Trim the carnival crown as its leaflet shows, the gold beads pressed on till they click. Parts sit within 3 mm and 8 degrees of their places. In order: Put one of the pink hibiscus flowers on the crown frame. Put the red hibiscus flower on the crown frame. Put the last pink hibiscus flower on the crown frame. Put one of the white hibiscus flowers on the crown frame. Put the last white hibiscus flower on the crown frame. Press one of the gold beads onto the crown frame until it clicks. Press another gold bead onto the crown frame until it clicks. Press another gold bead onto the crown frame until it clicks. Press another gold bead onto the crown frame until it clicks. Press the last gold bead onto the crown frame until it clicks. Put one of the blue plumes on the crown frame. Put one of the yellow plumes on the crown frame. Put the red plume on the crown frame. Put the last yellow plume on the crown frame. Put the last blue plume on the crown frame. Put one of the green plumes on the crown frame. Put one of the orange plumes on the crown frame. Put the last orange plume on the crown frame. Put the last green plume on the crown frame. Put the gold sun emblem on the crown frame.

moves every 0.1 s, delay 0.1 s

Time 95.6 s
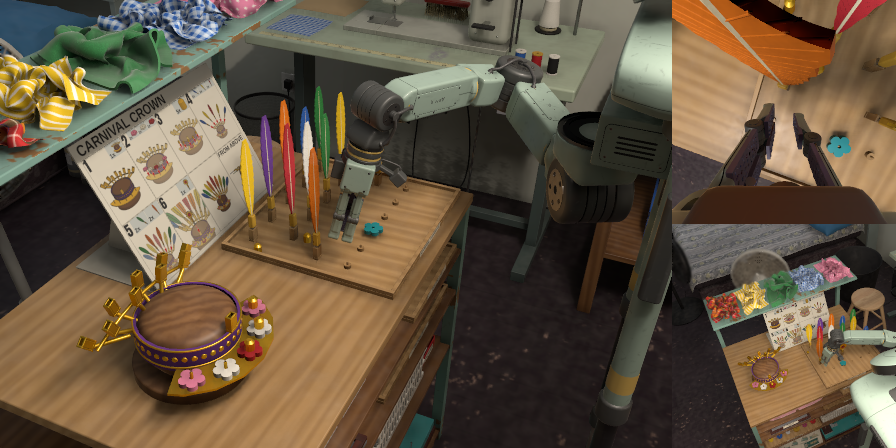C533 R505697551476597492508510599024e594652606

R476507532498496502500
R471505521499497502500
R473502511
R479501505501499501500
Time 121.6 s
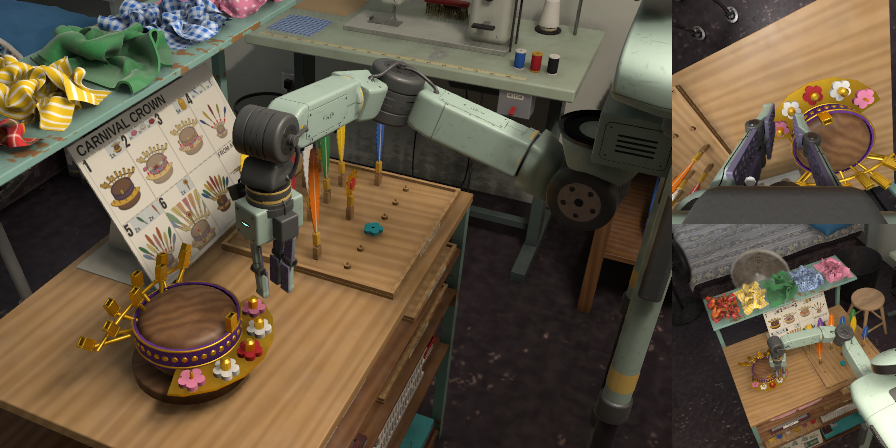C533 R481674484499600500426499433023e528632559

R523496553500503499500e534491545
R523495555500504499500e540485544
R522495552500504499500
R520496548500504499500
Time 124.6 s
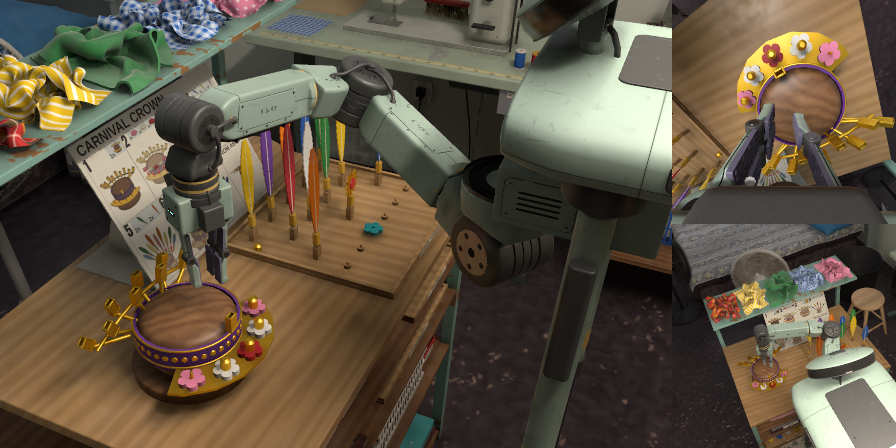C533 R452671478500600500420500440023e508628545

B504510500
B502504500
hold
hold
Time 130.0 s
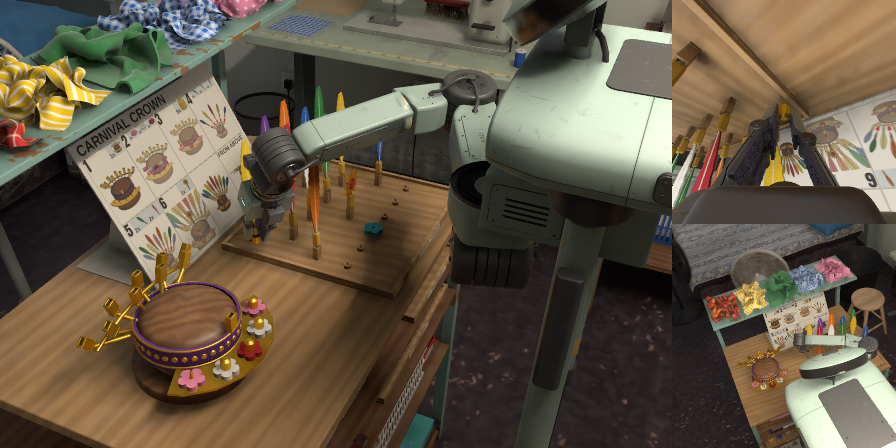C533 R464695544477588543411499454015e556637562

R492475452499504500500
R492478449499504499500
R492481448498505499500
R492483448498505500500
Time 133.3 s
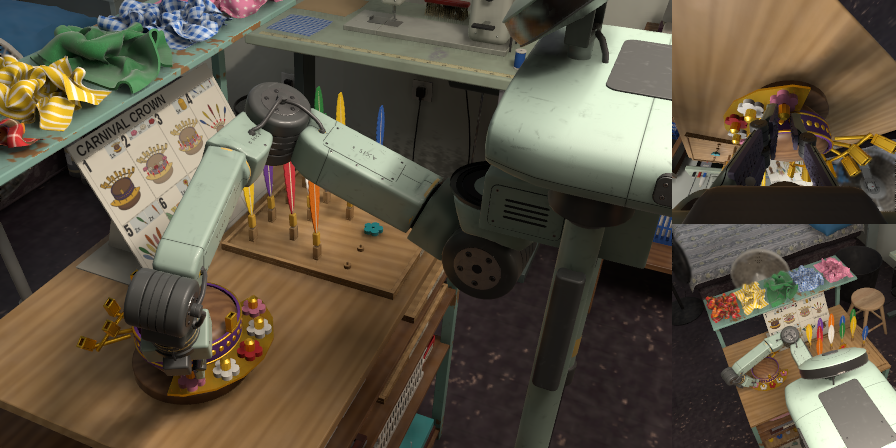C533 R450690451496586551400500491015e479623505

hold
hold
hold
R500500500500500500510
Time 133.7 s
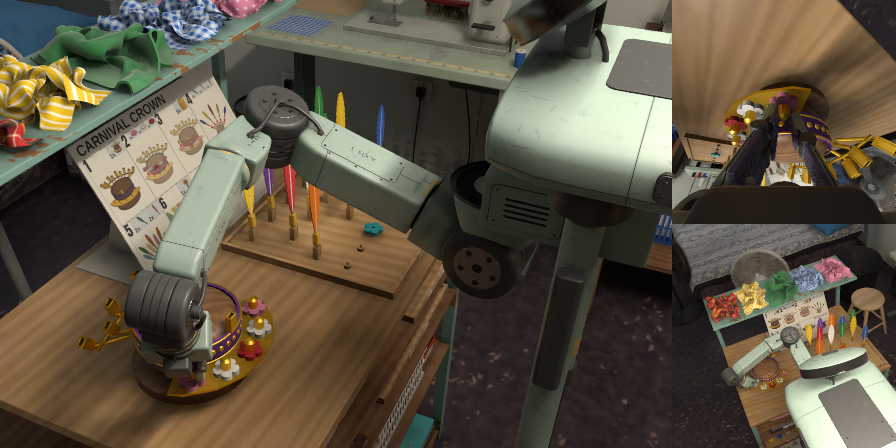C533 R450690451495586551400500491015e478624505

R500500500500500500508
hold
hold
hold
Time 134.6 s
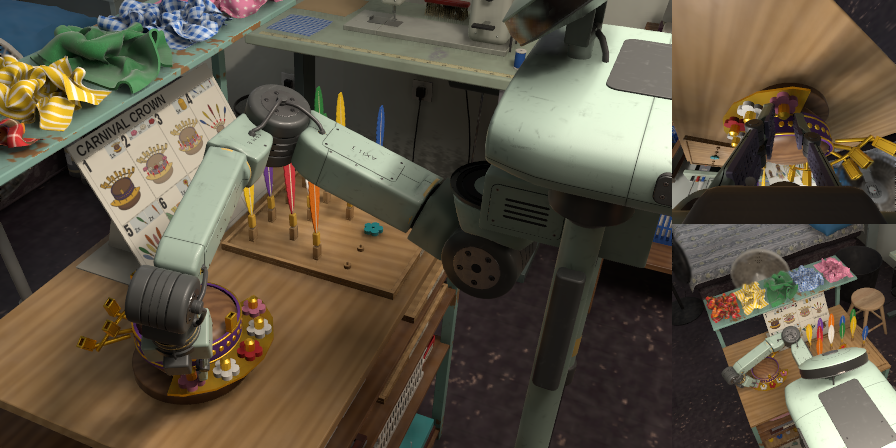C533 R450690451496589546400500491023e480625508

R500499501486500499500
R500498501484500498500
R500498501483500498500
R500498501483500498500
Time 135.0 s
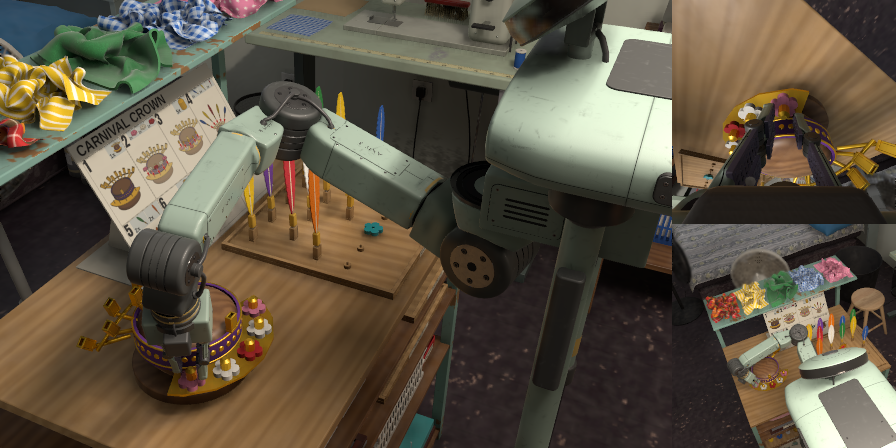C533 R450689451498597525400500491023e484628520

R500498501484500499500
R499498501485500499500
R500498501488500499500
R500499501492500499500
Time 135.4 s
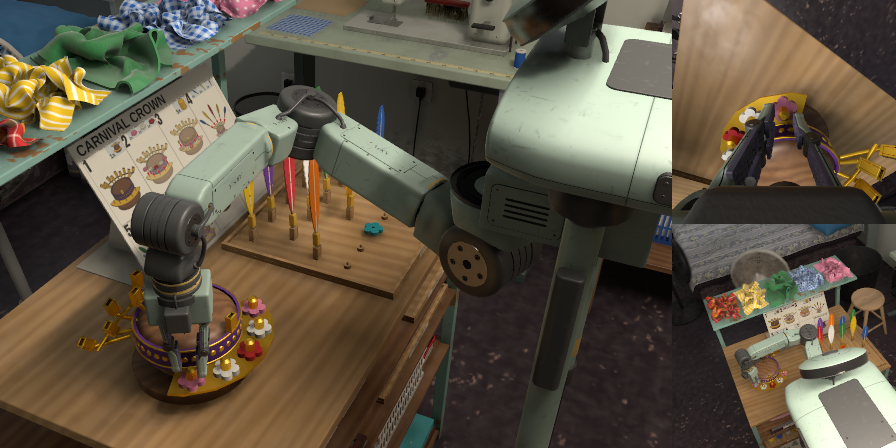C533 R450688452499600505400500490023e490634530

R500500500495500499500
hold
hold
hold
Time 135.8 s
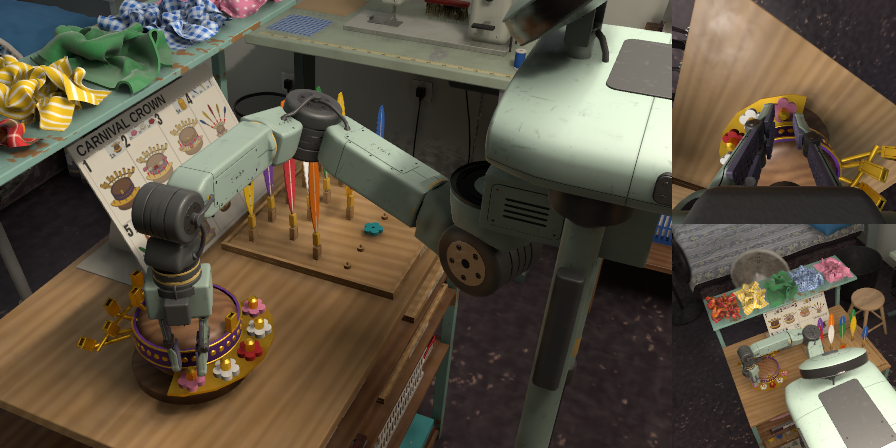C533 R450688452500600500400500490023e491636532

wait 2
R500504500
R501508500
R501510500
R500508500499500501500
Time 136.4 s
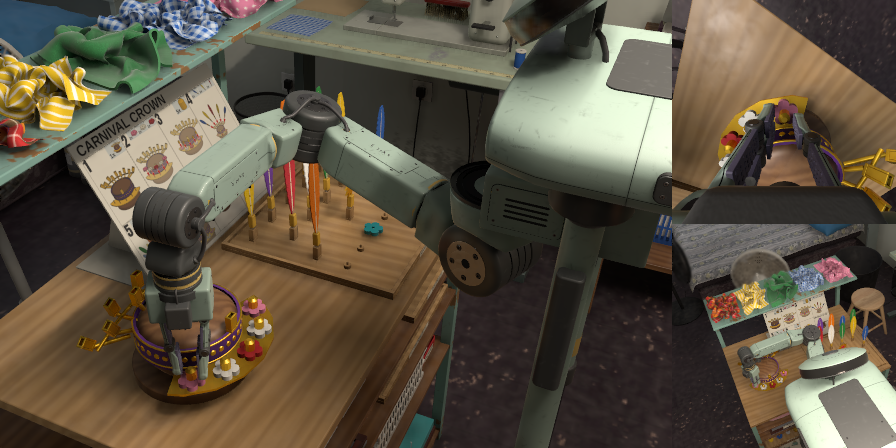C533 R450691451500600500400500490023e491637532

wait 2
R500500500
hold
R500500500500500500477
hold
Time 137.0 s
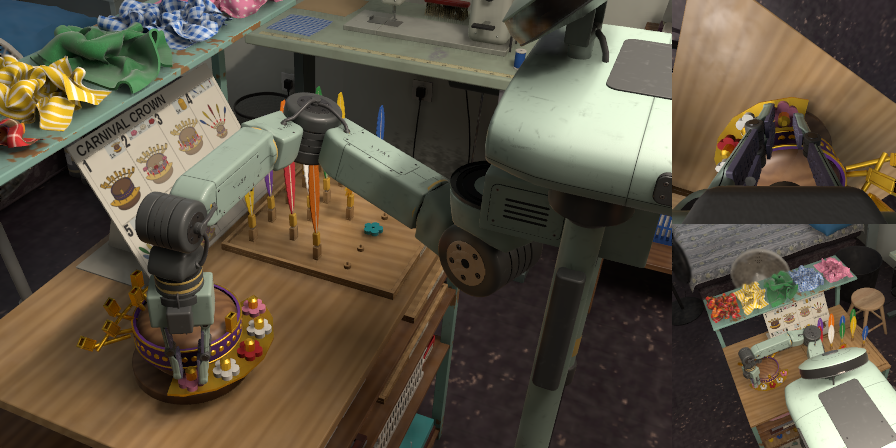C533 R450692451500600499400500490023e491638532

hold
hold
hold
hold
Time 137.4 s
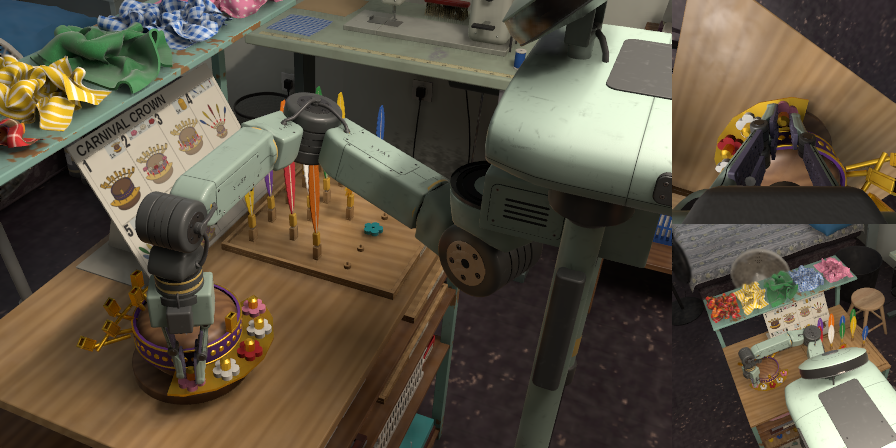C533 R450692451500600499400500490014e491638532

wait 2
R500503500
R500505500
R500507500
R500508500
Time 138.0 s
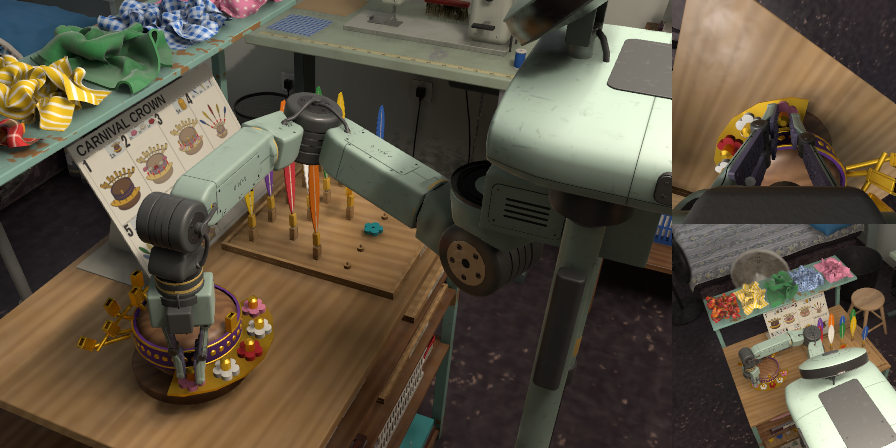C533 R450692451499600499400499490014e491638532

hold
hold
R500504500
R500500500
hold
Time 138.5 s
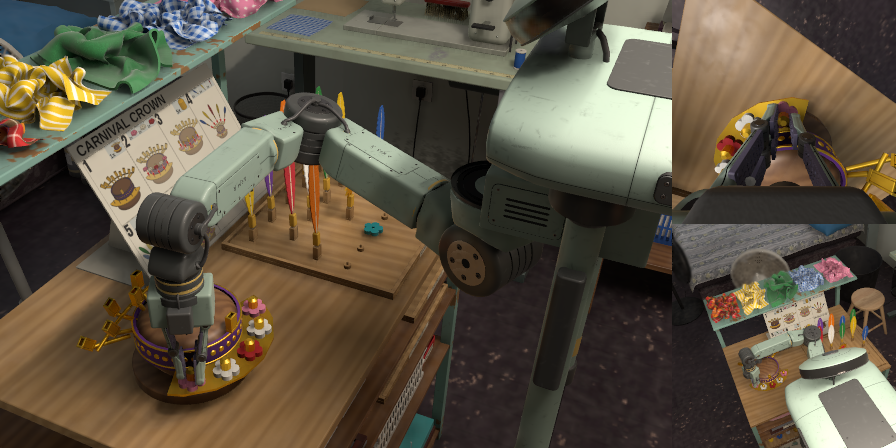C533 R450692451500600499400500490014e491638532

R501499500
hold
hold
R500499500500500500516
hold
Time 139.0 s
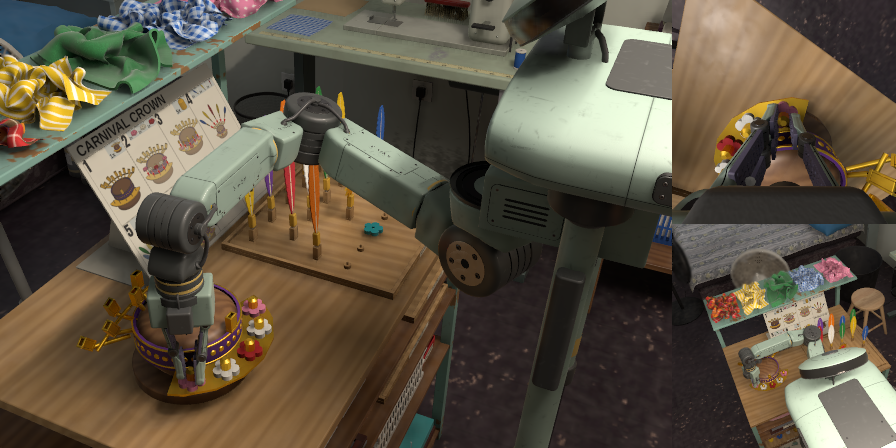C533 R450692451499600499400499490014e491638532

hold
hold
hold
hold
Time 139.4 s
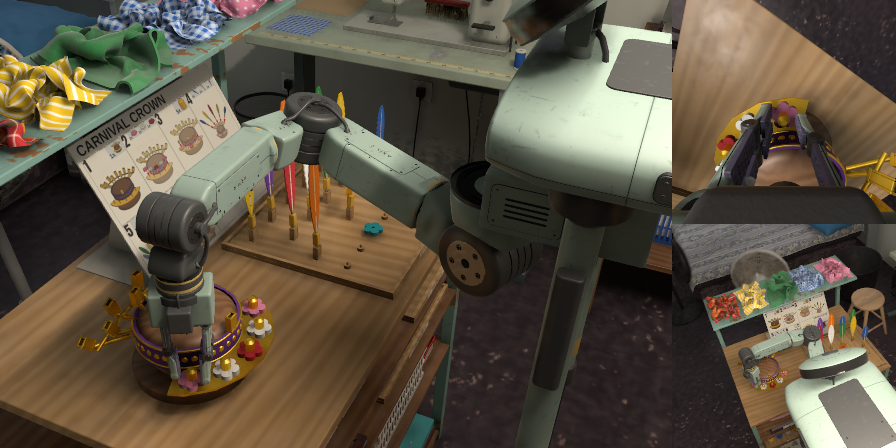C533 R450692451499600499400499490030e491638532

R501495500
R501486501
R504477504500501500500e503492500
R508470510
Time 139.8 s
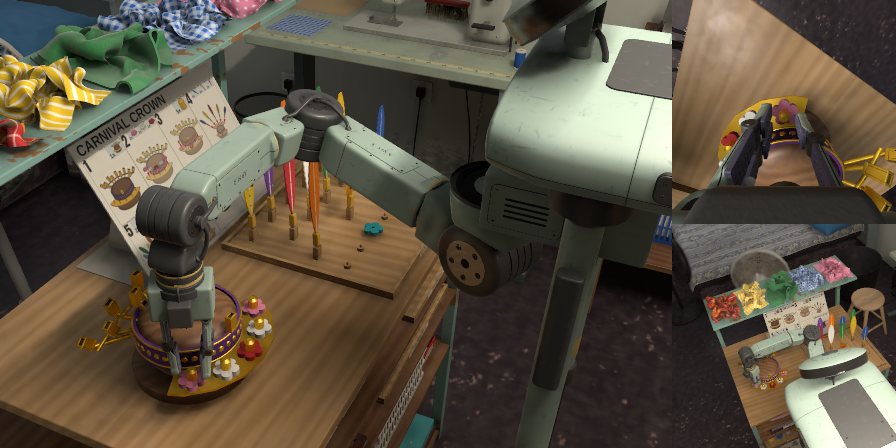C533 R451687452499600500400499491030e492636533

R516468519499502499500
R524468528499503500500e535474523
R530472535498504500500e545475528
R533477539498504499500e548488531
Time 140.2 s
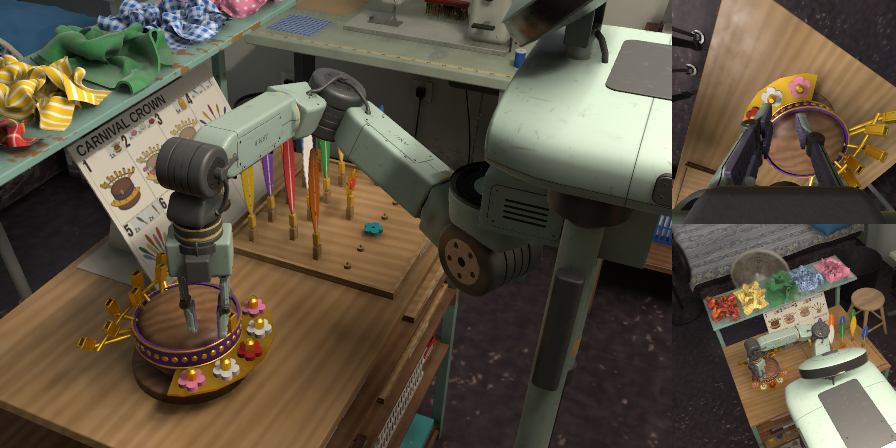C533 R460674462499600498400499495030e505628541

R535482543498505499500e550501532
R534485544498505499500e557498529
R534488544498504499500e563494525
R534489545497504499500e567498522
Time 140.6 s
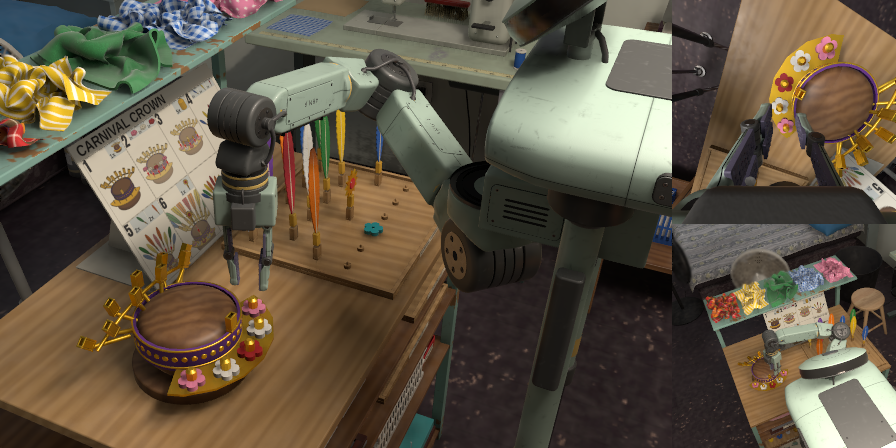C533 R474667480499600495400499501030e528626554

R534491547497504499500e571499517
R532493548497504499500e568505512
R530494548497504499500e566506506
R529495548497504499500e565506501
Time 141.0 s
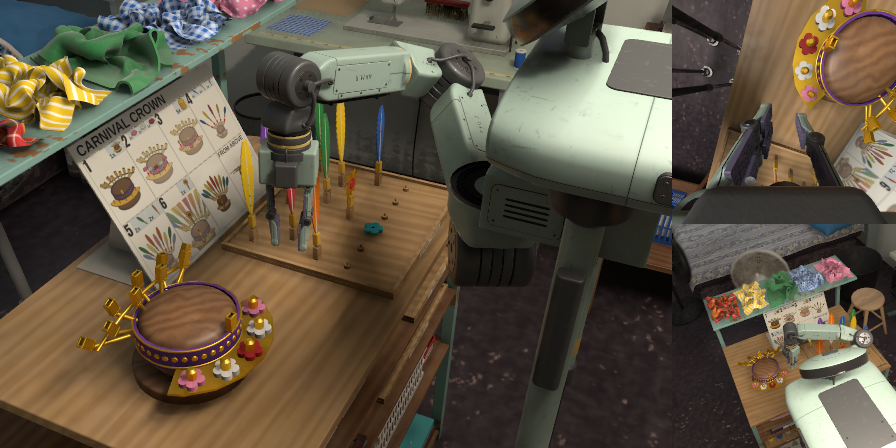C533 R487664500498599490400499507030e557628559

R527496550496504500500e564504495
R526497551496504500500e560502490
R524498552496504500500e555496485
R522498553496505501500e547500485
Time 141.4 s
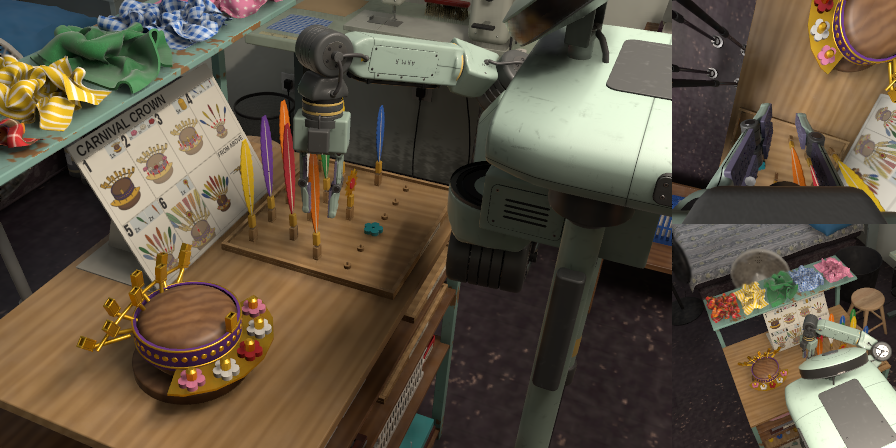C533 R498662521497599484401499513030e583629556

R520497554495505502500e540498484
R517496554495505503500e530503488
R515494555495506503500e523498489
R513493555495507503500e515496491
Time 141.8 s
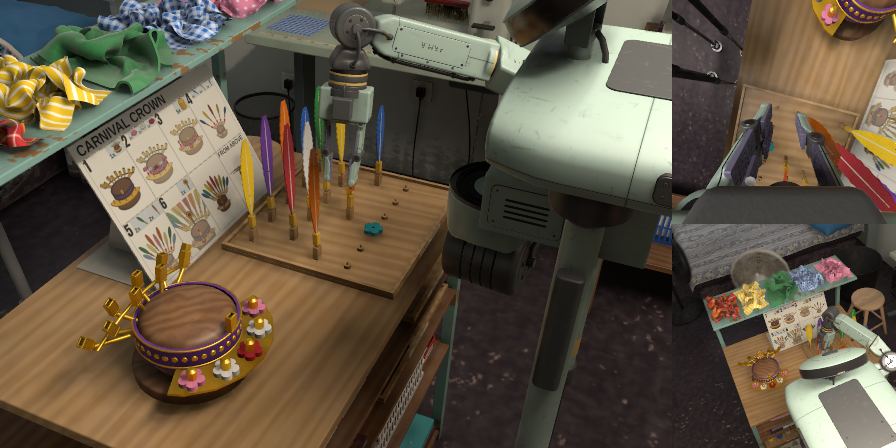C533 R506661543492597476402497520030e596630551

R513494556495507502500e508498495
R513495556496506502500e502501499
R513496554498505501500e499492498
R514497555499505500500e495489499
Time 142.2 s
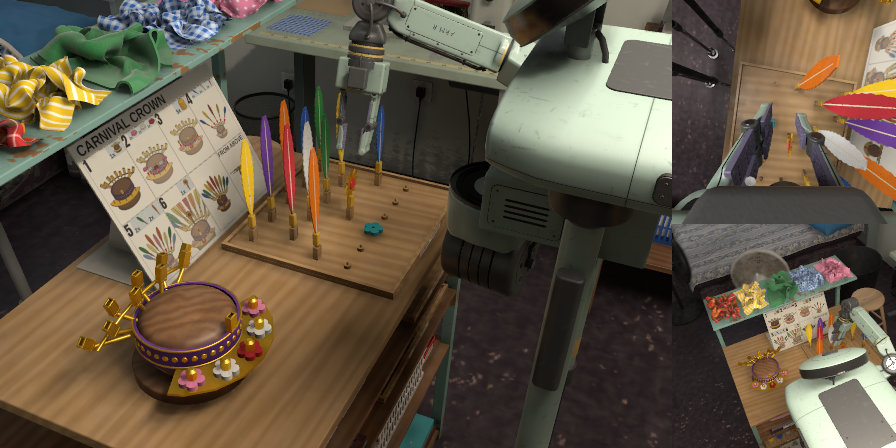C533 R511658566486594470405495529030e598628549

R515498555499505499500
R516500556499505499500
R516501555499505499500
R516501554500505498500
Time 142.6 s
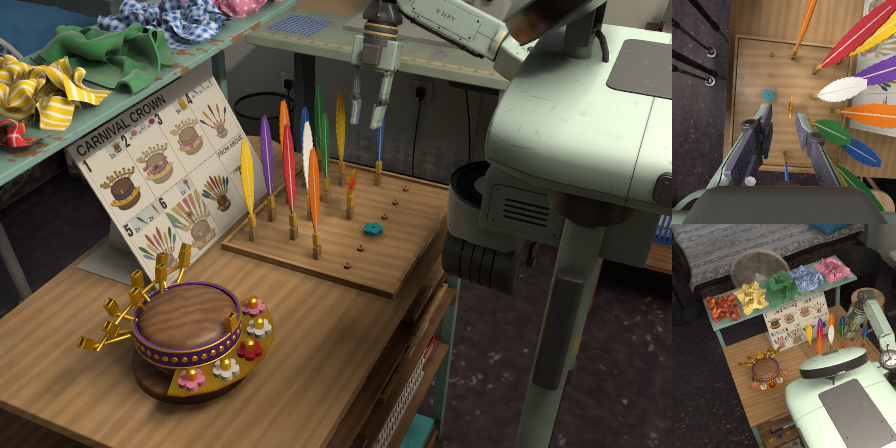C533 R518657589485594469407497536030e592627552

R516502554500504498500e472492508
R515503551500504498500e468491508
R514503546501504498500
R510504536501503498500
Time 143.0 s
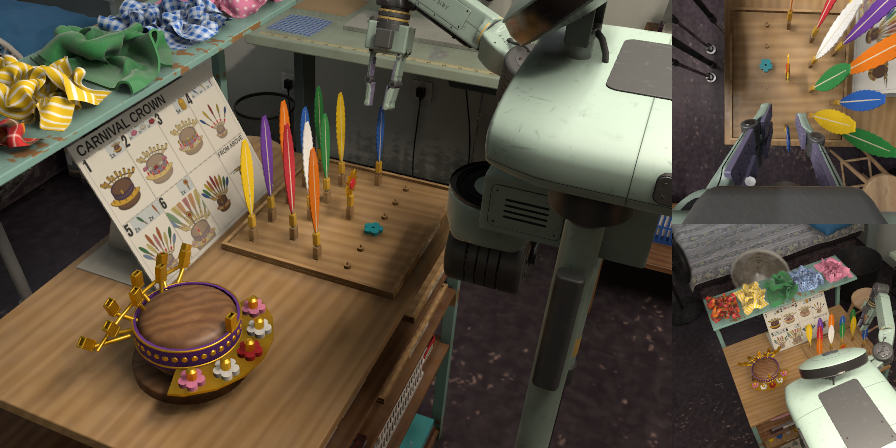C533 R525658610485594468409499542030e580626555

R505508523
R501513512
R499521504
R499530501
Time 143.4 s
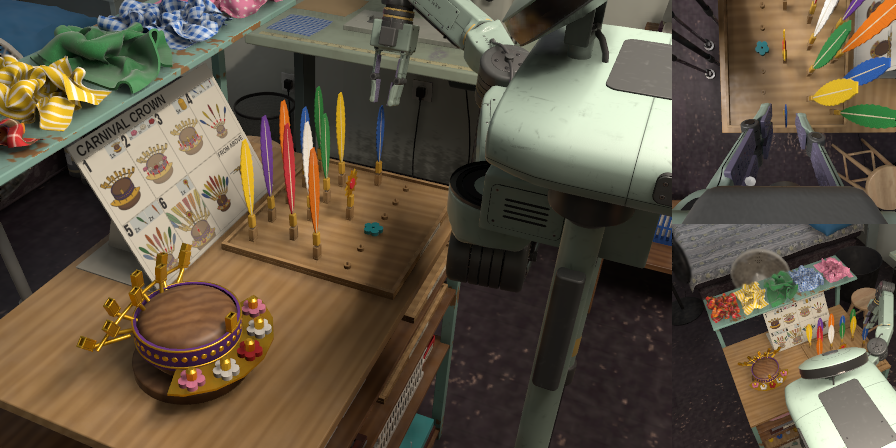C533 R527663617485594469410500543030e575628557

R499536500
R498539500
R499535500
R499528500
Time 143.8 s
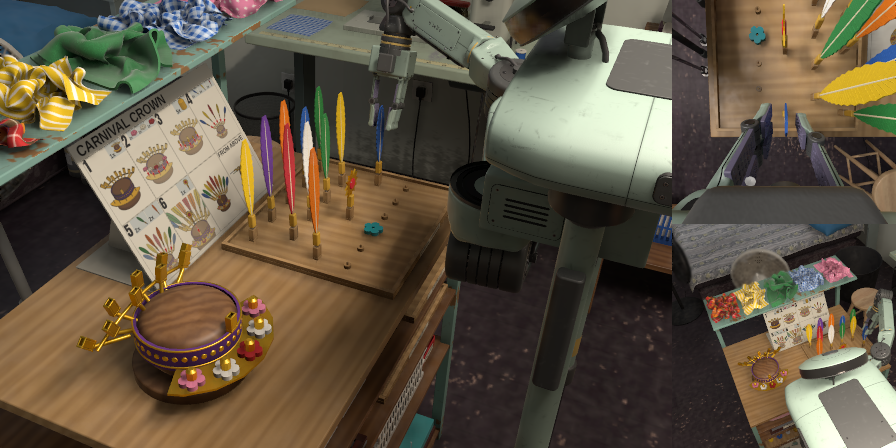C533 R527678617486594469410500543030e580635558

R500518500
hold
R500502500
hold
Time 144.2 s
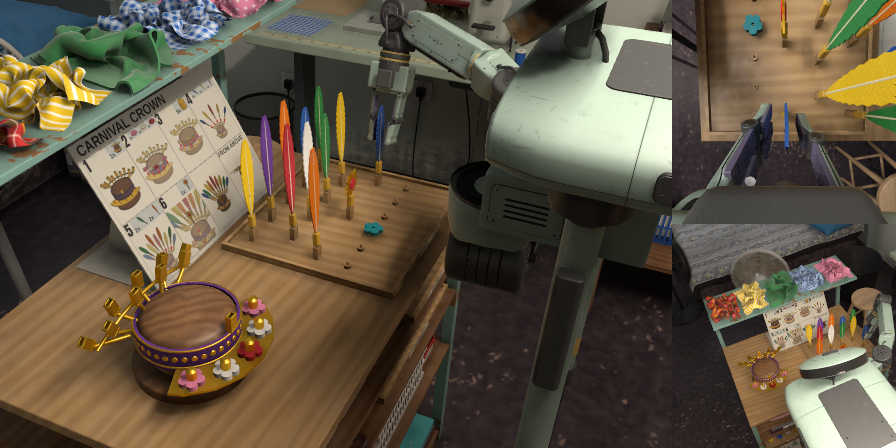C533 R527683617486594469410500543030e581637558

hold
hold
R500500500500500500470
hold
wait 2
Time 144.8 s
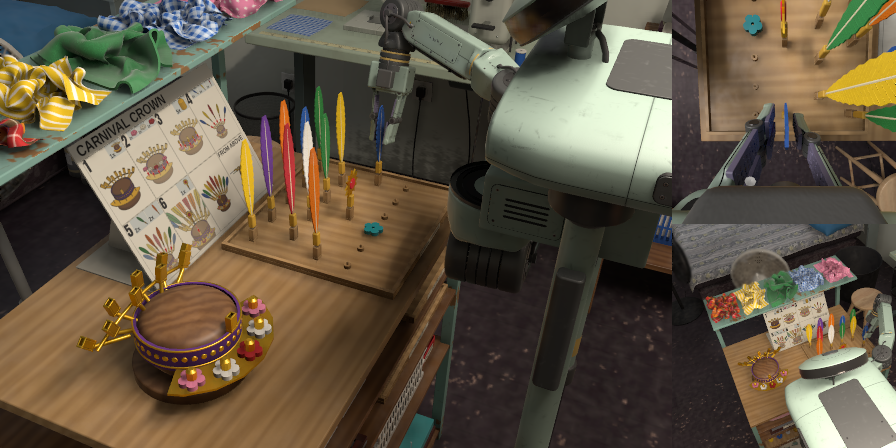C533 R527683617486594469410500543015e581638558

hold
hold
hold
hold
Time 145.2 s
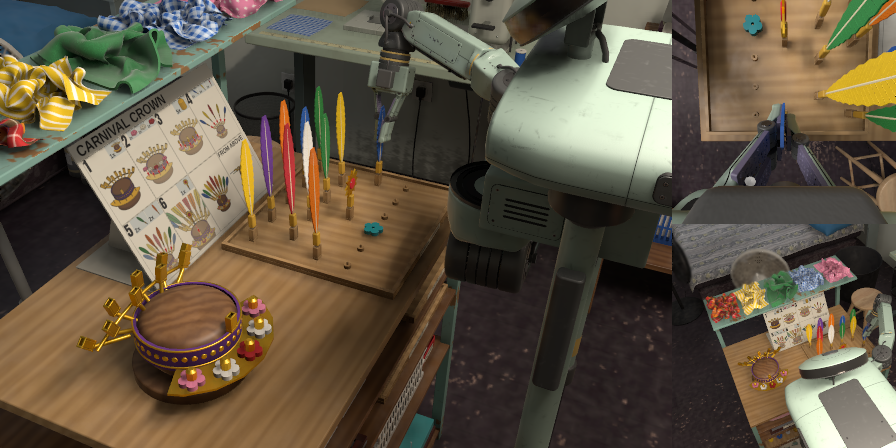C533 R527683617486594469410500543002e581638558

hold
hold
R500495500
R500486500
R500480499
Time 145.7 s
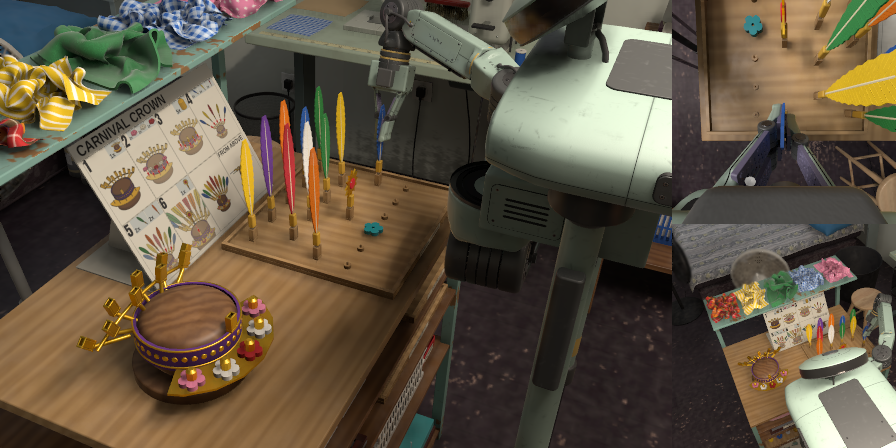C533 R527681617486594469410500543001e580636558

R499481498
R499486493
R498489486501500499500
R496487476
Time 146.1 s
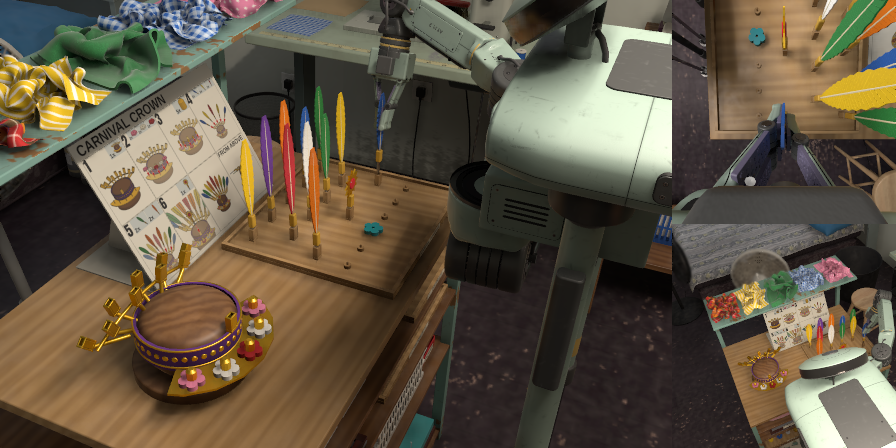C533 R526674614486594470410500543001e582633557

R493483465502499499500
R492481455502498499500
R490480449502498499500
R489481448502499499500
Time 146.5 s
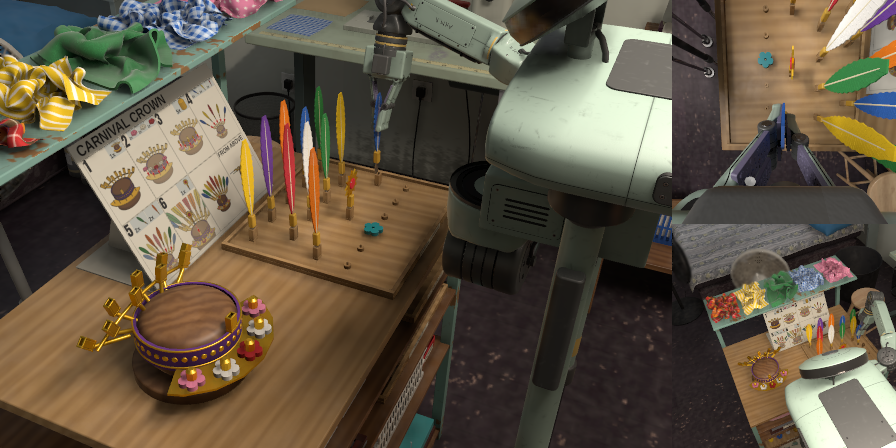C533 R523667597488596474409500541001e593627551

R487482448502499499500
R485483447502498499500
R484484447502498499500e509487489
R482485447502498499500e505498496
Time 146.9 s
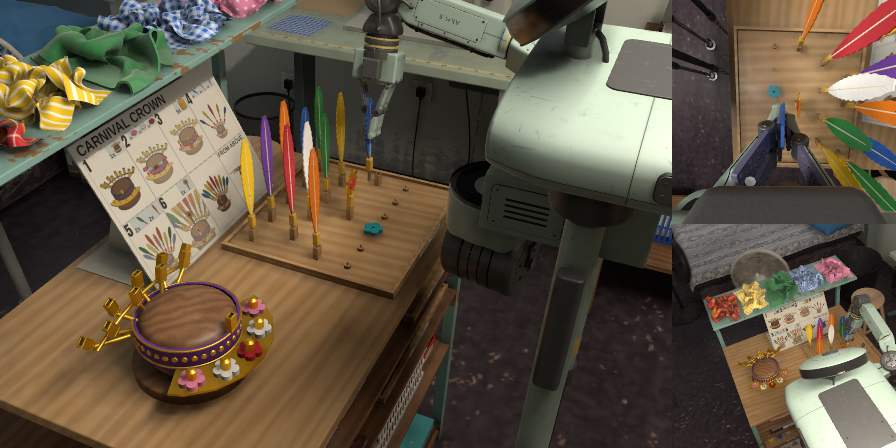C533 R517660575491597478408500539001e600620545

R480486447502498499500e499498499
R477489448503498498500e492499504
R474491449503498498500e486500508
R471494450503498499500e480497510
